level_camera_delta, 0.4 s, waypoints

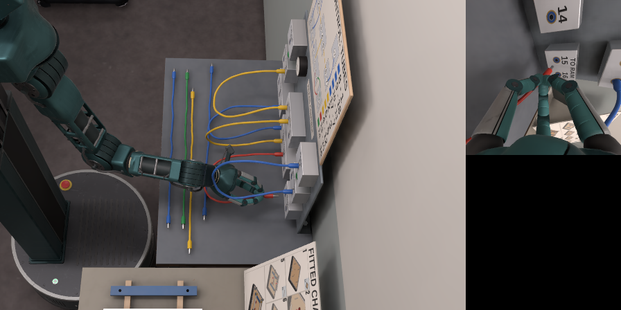R 166 1531 654, 88 44 -15, 24 -71 -66, 0, tips 0 -8 154, 3 1 152, -8 5 153. Base. Camera 2428, 5 89 45, 100 -6 0

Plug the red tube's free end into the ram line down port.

R511498504500500500551t500536472i464479461m539477461 B500500500
